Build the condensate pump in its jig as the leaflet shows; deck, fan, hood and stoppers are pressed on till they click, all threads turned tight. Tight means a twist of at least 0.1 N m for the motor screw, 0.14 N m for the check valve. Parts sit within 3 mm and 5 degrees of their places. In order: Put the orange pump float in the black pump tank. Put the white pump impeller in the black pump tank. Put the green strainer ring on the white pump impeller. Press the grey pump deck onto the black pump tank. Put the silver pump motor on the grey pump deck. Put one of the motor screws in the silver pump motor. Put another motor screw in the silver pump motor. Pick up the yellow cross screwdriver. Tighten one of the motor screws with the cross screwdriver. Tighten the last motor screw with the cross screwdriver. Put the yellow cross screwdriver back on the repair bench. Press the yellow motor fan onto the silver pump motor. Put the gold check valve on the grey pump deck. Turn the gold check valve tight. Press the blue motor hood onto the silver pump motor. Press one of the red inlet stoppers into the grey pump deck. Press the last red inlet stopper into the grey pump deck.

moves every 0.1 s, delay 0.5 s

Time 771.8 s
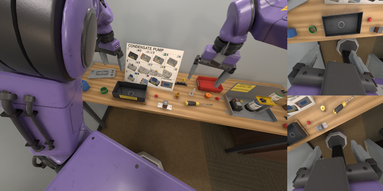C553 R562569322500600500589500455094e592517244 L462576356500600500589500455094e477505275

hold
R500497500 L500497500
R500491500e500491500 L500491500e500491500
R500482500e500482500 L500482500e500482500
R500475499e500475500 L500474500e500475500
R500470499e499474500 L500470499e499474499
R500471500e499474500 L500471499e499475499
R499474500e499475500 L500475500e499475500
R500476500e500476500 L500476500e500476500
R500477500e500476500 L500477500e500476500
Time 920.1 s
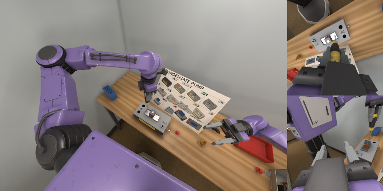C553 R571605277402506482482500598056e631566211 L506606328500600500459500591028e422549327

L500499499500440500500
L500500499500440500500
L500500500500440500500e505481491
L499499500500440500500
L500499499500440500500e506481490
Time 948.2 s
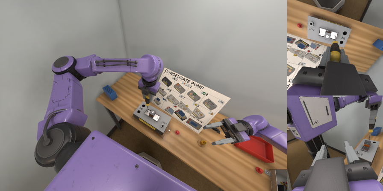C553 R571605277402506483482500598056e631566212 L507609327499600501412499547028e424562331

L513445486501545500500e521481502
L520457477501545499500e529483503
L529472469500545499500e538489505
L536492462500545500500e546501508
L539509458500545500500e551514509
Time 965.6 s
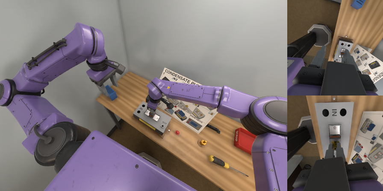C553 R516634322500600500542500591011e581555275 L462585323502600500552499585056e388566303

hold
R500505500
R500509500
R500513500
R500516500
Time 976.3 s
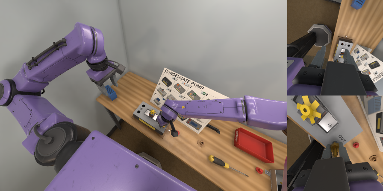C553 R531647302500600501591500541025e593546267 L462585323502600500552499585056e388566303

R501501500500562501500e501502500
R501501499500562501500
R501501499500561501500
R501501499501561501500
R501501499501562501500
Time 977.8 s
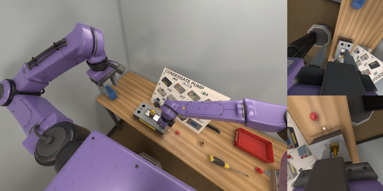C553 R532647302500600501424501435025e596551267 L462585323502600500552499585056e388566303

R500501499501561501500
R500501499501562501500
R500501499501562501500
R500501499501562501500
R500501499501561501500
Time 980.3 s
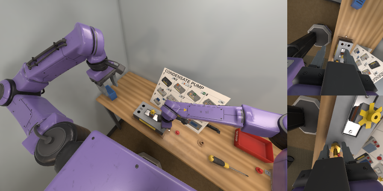C553 R532647302500600501501499600040e601560266 L462585323502600500552499585056e388566303

R500499500500438499500
R500500500500438500500
R500500500500439500500
R500500500500439500500
R500500500500438499500
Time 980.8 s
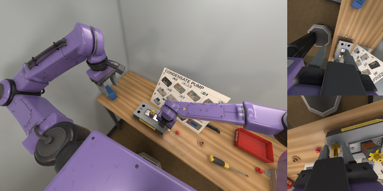C553 R531647302500600501416499555040e598555267 L462585323502600500552499585056e388566303

R500500500500438499500
R500500500500439499500
R501500500500439500500
R501500500500438500500
R500500499500438500500
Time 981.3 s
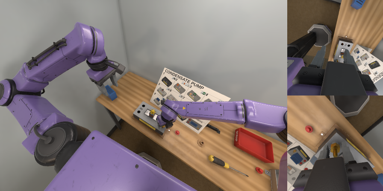C553 R531647302500600501409500459040e596552267 L462585323502600500552499585056e388566303

R500500499500439499500
R500500500500439499500
R500499500500439499500
R500499500500438500500
R500500500500438500500
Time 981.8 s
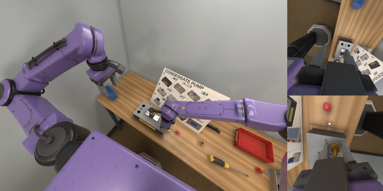C553 R532647302500600501487501401040e595549267 L462585323502600500552499585056e388566303

R500500500500438499500e495495501
R500500500500442499500
R500500500500461499500
hold
R500500500500496500500
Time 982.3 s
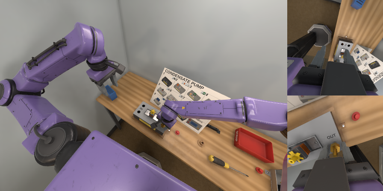C553 R531647302500600501577501436040e594547267 L462585323502600500552499585056e388566303

hold
hold
R500500500500500500460
hold
hold
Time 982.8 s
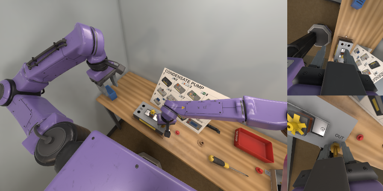C553 R531647302500600501600500505040e593546267 L462585323502600500552499585056e388566303

hold
R500500500500504500500
R500500500500523500500
R500500500500543500500
R500500500500557501500
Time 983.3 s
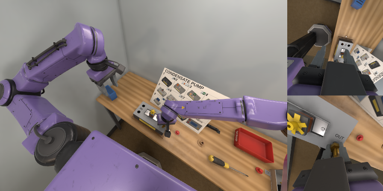C553 R531647302500600501600500506025e593546267 L462585323502600500552499585056e388566303

R500500500500560501500e501502500
R500500500500561501500
R500500500500561501500
R500500500500561501500
R500500499500561501500
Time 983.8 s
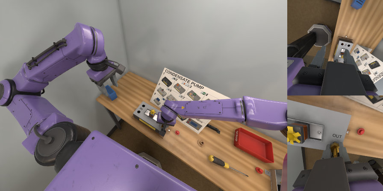C553 R531647302500600501596500470025e593547267 L462585323502600500552499585056e388566303

R500500499501561502500
R500500499501562502500
R500500499501561501500
R500500499501561501500e503503499
R500500499501561501500
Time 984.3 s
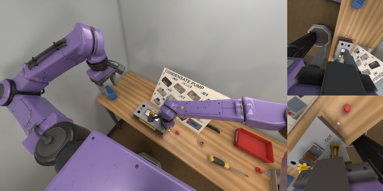C553 R531647302501600501527500404025e593548267 L462585323502600500552499585056e388566303

R500500499501561501500
R500500499501561501500
R500500499501561501500
R500500499501561501500
R500500499501561501500
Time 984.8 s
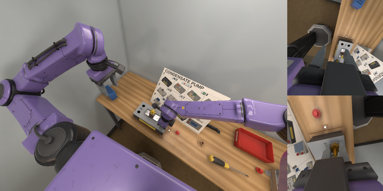C553 R531647302501600500434501425025e595550267 L462585323502600500552499585056e388566303

R500500499501562501500
R500500499501561501500
R500500499500561501500
R500500499500561501500e504507499
R500500499501561501500
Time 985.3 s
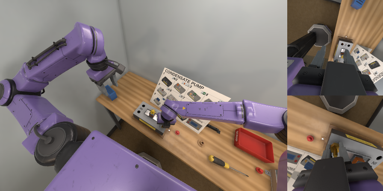C553 R531647302500600501401500515025e597553267 L462585323502600500552499585056e388566303

R500500499501561501500
R500500499501561501500
R500500499501558501500
R500500499501539501500
R500500499501518501500
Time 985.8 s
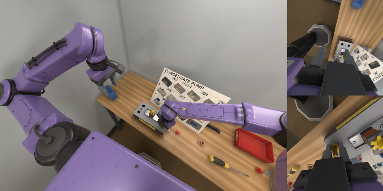C553 R532647302501600500460500592025e599557267 L462585323502600500552499585056e388566303

hold
hold
hold
R500500500501500501515
hold
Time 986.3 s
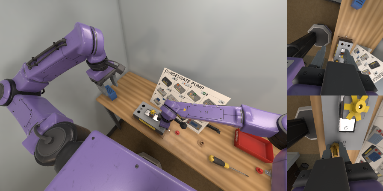C553 R532647302501600500541499591025e601562266 L462585323502600500552499585056e388566303

hold
R500500499500499500500
R500500500500487500500
R500500500500466500500
R500500500500448499500
R500499500500440499500
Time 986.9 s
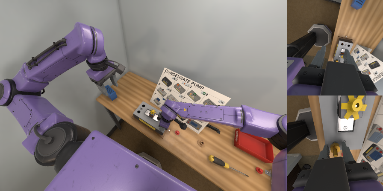C553 R532648302500600501543499590040e601562266 L462585323502600500552499585056e388566303

R500499500500439499500
R500500500500439500500
R500500500500439500500
R500500500500438500500
R500500500500438499500
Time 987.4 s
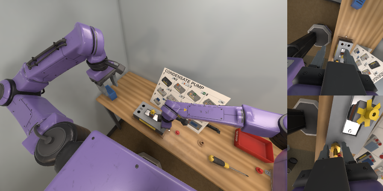C553 R532648302500600501507499600040e601560266 L462585323502600500552499585056e388566303

R500500500500438500500e494489501
R500500500500439500500
R500499500500439500500
R500499499500439499500
R500500500501438499500
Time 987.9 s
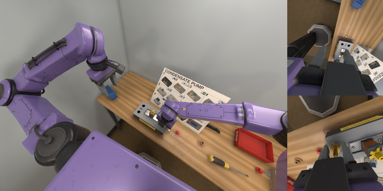C553 R531648302500600501420500560040e598556267 L462585323502600500552499585056e388566303

R500500500500438500500
R500500500500439500500
R500500500500439500500
R500500500500439499500
R500500500500438499500
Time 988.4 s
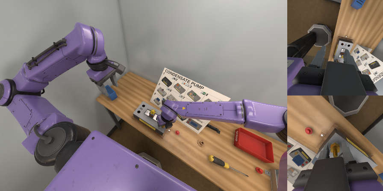C553 R531648302500600501407500464040e596552267 L462585323502600500552499585056e388566303

R500500500500438499500
R500500500500438500500
R500499500500439500500
R501499499500439499500
R501500499500439499500
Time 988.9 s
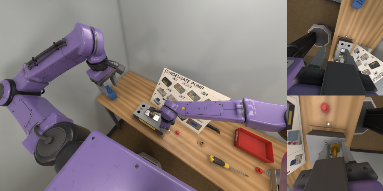C553 R531648302500600501480501402040e595549267 L462585323502600500552499585056e388566303

R500500500500438499500
R500500500500438499500
R500500500500450499500
R500500500500472500500
hold
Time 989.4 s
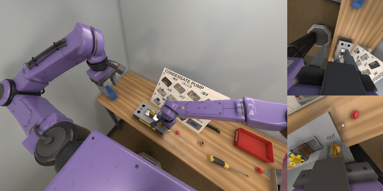C553 R531648302500600501572501431040e594548267 L462585323502600500552499585056e388566303

hold
hold
R500500500500500500460
hold
hold
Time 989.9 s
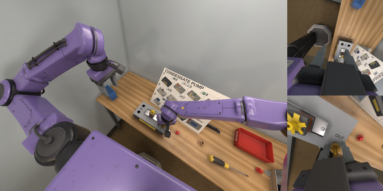C553 R531648302500600501600500508040e593547267 L462585323502600500552499585056e388566303

hold
R500500499500504500500e498497500
R500500499499523500500e499498500
R500500499499545500500
R500500499500559500500
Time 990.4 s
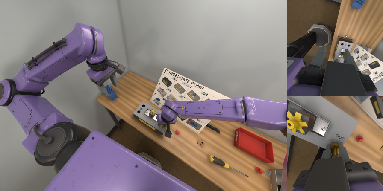C553 R531648302500600501600500509025e593547267 L462585323502600500552499585056e388566303

R500500499500563501500
R500500499500563501500
R500500499500563501500
R500500499500563501500
R500500499500564502500e503503499
R500500499500564502500
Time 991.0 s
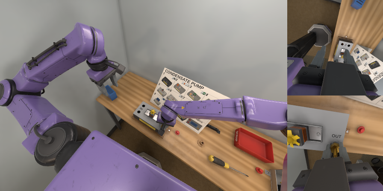C553 R531648302500600501593500463025e593547267 L462585323502600500552499585056e388566303

R500500499501564502500
R500500499501563501500
R500500499501563501500
R500500499501563501500
R500500499501564501500
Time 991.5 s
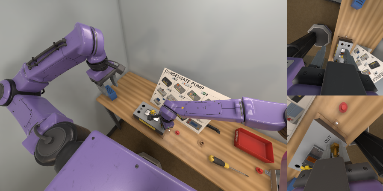C553 R531648302501600501516500401025e594548267 L462585323502600500552499585056e388566303

R500500499501563501500
R500500499501563501500
R500500499501563501500
R500500499501564501500
R500500499501564501500e504506499
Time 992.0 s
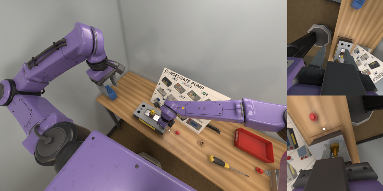C553 R531648302501600500423501436025e595551267 L462585323502600500552499585056e388566303

R500500499500563501500
R500500499500563501500
R500500499500563501500
R500500499501564501500
R500500499501564501500
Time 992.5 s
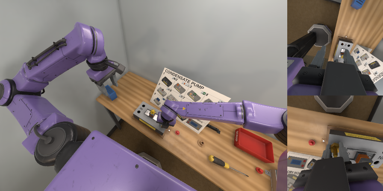C553 R531648302500600501406500534025e598554267 L462585323502600500552499585056e388566303

R500500499501563501500
R500500499501561501500
R499500499501549501500e510525496
R499500499501536501500e515558490
R499500500501528501500e515579484
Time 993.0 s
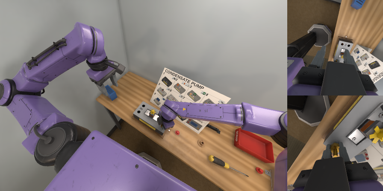C553 R532648302501600500481500598025e599558267 L462585323502600500552499585056e388566303

R500500500501526502500e506585480
R500500500500524502500e498572480
R500500500501517501500e495546486
R499500500
hold
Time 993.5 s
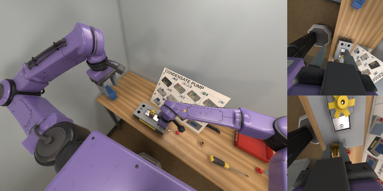C553 R531648302501600501563499578025e603570265 L462585323502600500552499585056e388566303

hold
hold
R499500500501499500515
hold
hold
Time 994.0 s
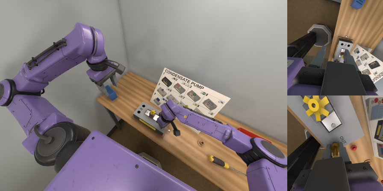C553 R532648302500600501584499554025e604597259 L462585323502600500552499585056e388566303

R500500500500500501500
R500500500500497501500
R500500500500478500500e500502499
R500500500500457499500
R500500500500444499500
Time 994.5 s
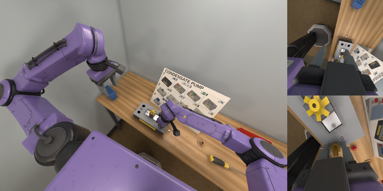C553 R531648302501600501584499554040e603597259 L462585323502600500552499585056e388566303

R500500501500441500500
R500500500500440500500
R500499500500440500500
R501499499500440499500
R500499500500440499500
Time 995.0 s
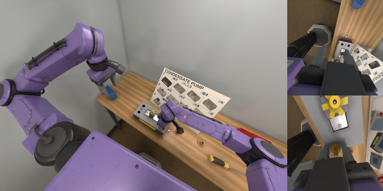C553 R531648302500600501560499580040e603597259 L462585323502600500552499585056e388566303

R500500500500440500500
R500500500500441500500
R501500500500441500500
R500500500500440499500
R500500500500440499500
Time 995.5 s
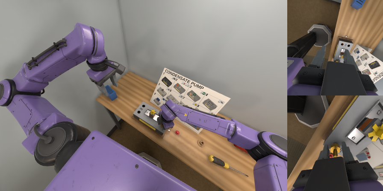C553 R531648302500600501467499594040e605587261 L462585323502600500552499585056e388566303

R500499500500440500500
R500499500500440500500
R500500500500444500500
R500500500500462500500
R501500500500483500500
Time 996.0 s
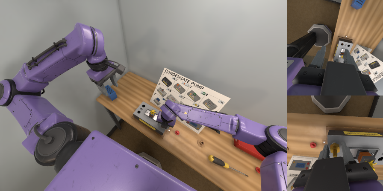C553 R531648302500600501403500525040e605578264 L462585323502600500552499585056e388566303

R500500499500496500500
R500500499
hold
R500500500500500500460
hold
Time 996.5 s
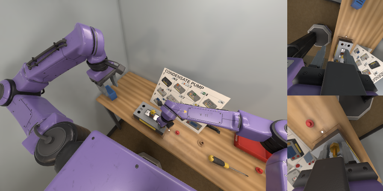C553 R531648302500600501415500447040e603571265 L462585323502600500552499585056e388566303

hold
hold
R500500499500504500500
R500500499500520500500
R500500499500539500500
R499500499500551501500
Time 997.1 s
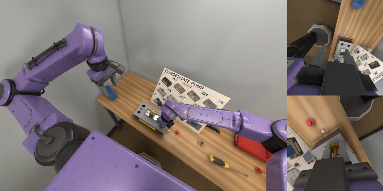C553 R531648302500600501416500446025e603570265 L462585323502600500552499585056e388566303

R499500499500554501500
R499500499500555501500
R499500499500555501500
R499500499500555501500e502519496
R499500499500555501500
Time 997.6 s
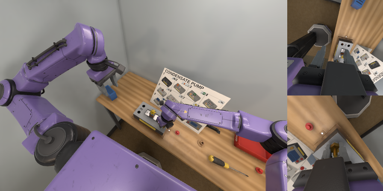C553 R532648302500600501406500466025e604572265 L462585323502600500552499585056e388566303

R499500499501555501500
R498500499501555501500
R498500500501555501500
R498500500501552501500
R498500500501536501500
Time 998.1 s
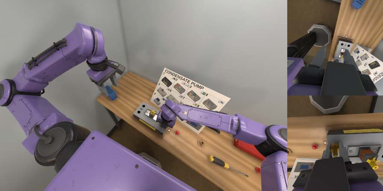C553 R532648302501600501414500551025e605579263 L462585323502600500552499585056e388566303

hold
hold
hold
R498500500501501501513
hold
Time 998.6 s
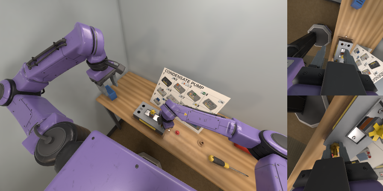C553 R532648302501600500485500599025e604586262 L462585323502600500552499585056e388566303

hold
hold
hold
hold
R500486500
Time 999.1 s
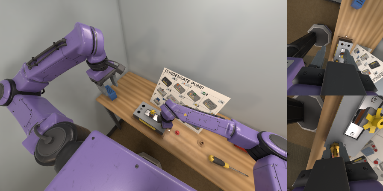C553 R531648302501600500499500600037e604588262 L462585323502600500552499585056e388566303

R501472500
R506458499500502500500
R515455496499505500500
R530460492499508500500
R543470489500511500500
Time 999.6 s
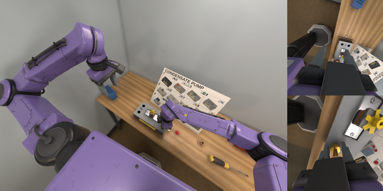C553 R531648302500600501500499600038e605588261 L462585323502600500552499585056e388566303

R552479486500512500500
R556483485500512500500
R557485485499512500500
R556487486499512499500e526494452
R556487486499513499500e522495451
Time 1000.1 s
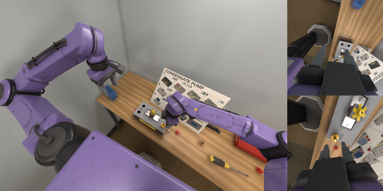C553 R537631301500600501505499600038e610579259 L462585323502600500552499585056e388566303

R556487485499513499500
R557487485499513500500
R556487485499512500500
R557487486500512499500
R556486486500512499500
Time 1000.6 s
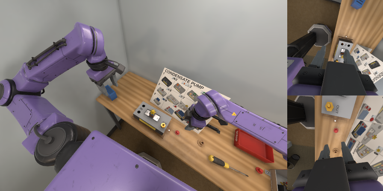C553 R562622295500600502524499597038e625575238 L462585323502600500552499585056e388566303

R556487485499512499500
R553487486499512500500
R545490488499510500500
R534492491500508500500
R520496495
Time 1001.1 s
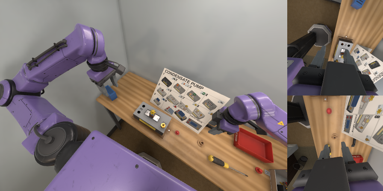C553 R588617288500600501543499590038e631572216 L462586323502600500552499585056e388566303

hold
hold
hold
hold
hold
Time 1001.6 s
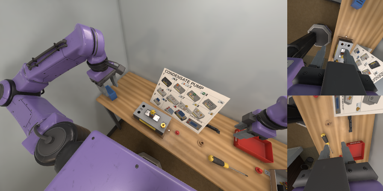C553 R610611282500600501558499581038e631569201 L462586323502600500552499585056e388566303

L500500500499499500500
L501501500499496499500
L502502500498492499500
L504503501497488499500
L505504501495484499500
L506506502494479500500
